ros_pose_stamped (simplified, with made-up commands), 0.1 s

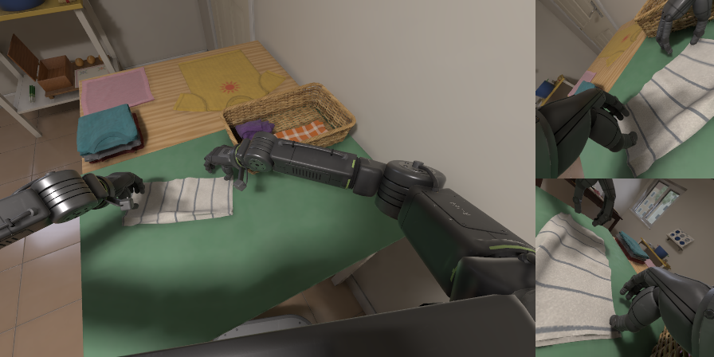R 544 73 820, 14 20 -97, 55 80 24, 37, tips 13 15 104, 18 64 106, 3 64 105, -11 64 103, -23 66 91. L 469 271 851, 0 0 -100, -99 10 0, 30, tips 13 -22 103, 18 -63 105, 4 -65 105, -10 -65 102, -23 -67 92. Base. Head -8 55. Camera 125 -9 1371, 57 -8 -82, -14 -99 0
right_pose: {position: {x: 0.5438, y: 0.0726, z: 0.8203}, orientation: {x: 0.295, y: 0.948, z: 0.116, w: 0.036}}
right_gripper: {position: 0.0367}
right_thumb: {thumb_x: 0.0125, thumb_y: 0.0145, thumb_z: 0.1043}
right_index: {index_x: 0.0178, index_y: 0.0637, index_z: 0.1058}
right_middle: {middle_x: 0.0029, middle_y: 0.0640, middle_z: 0.1055}
right_ring: {ring_x: -0.0108, ring_y: 0.0641, ring_z: 0.1025}
right_little: {little_x: -0.0230, little_y: 0.0657, little_z: 0.0914}
left_pose: {position: {x: 0.4686, y: 0.2707, z: 0.8509}, orientation: {x: 0.669, y: -0.743, z: 0.001, w: 0.001}}
left_gripper: {position: 0.0297}
left_thumb: {thumb_x: 0.0130, thumb_y: -0.0218, thumb_z: 0.1032}
left_index: {index_x: 0.0176, index_y: -0.0630, index_z: 0.1048}
left_middle: {middle_x: 0.0035, middle_y: -0.0650, middle_z: 0.1045}
left_ring: {ring_x: -0.0104, ring_y: -0.0649, ring_z: 0.1025}
left_little: {little_x: -0.0232, little_y: -0.0667, little_z: 0.0918}
base: {forward: 0.0000, left: 0.0000, turn_left: 0.000}
head: {pan: -0.139, tilt: 0.958}

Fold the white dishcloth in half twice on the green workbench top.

right_pose: {position: {x: 0.5437, y: 0.0726, z: 0.8200}, orientation: {x: 0.295, y: 0.948, z: 0.117, w: 0.036}}
right_gripper: {position: 0.0380}
right_thumb: {thumb_x: 0.0128, thumb_y: 0.0128, thumb_z: 0.1048}
right_little: {little_x: -0.0229, little_y: 0.0659, little_z: 0.0914}
left_pose: {position: {x: 0.4729, y: 0.2661, z: 0.8531}, orientation: {x: 0.640, y: -0.769, z: 0.004, w: -0.001}}
left_gripper: {position: 0.0378}
left_thumb: {thumb_x: 0.0129, thumb_y: -0.0139, thumb_z: 0.1048}
left_index: {index_x: 0.0176, index_y: -0.0646, index_z: 0.1059}
left_middle: {middle_x: 0.0035, middle_y: -0.0647, middle_z: 0.1056}
left_ring: {ring_x: -0.0104, ring_y: -0.0646, ring_z: 0.1025}
left_little: {little_x: -0.0231, little_y: -0.0666, little_z: 0.0918}
base: {forward: 0.0000, left: -0.0001, turn_left: 0.000}
